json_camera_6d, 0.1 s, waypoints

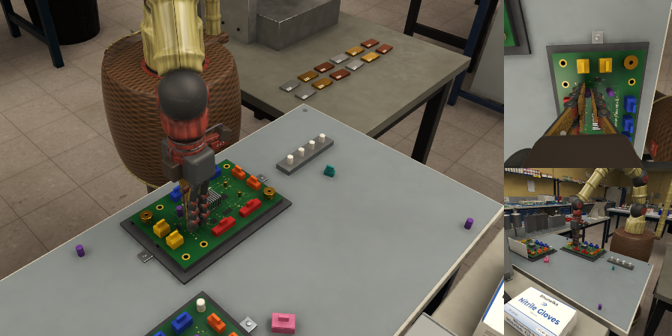R -114 95 934, -2 76 65, -71 -47 52, 10. Base. Camera 1610, 1 -76 -65
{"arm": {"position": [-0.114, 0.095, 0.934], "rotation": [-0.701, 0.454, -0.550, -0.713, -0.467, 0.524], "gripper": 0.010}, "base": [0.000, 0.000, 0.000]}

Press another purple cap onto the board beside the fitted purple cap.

{"arm": {"position": [-0.114, 0.096, 0.934], "rotation": [-0.701, 0.459, -0.546, -0.714, -0.462, 0.527], "gripper": 0.020}, "base": [0.001, 0.000, 0.000]}
